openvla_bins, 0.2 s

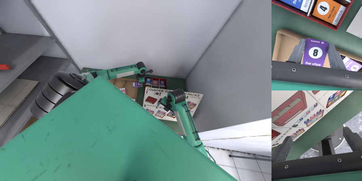R 221 141 671, 0 52 85, 77 55 -34, 110. L 53 -69 882, 6 52 85, 9 85 -52, 48. Base. Camera 1657, 0 -52 -85

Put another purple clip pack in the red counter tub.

128 128 128 128 128 128 255 170 113 136 129 101 75 88 128 128 128
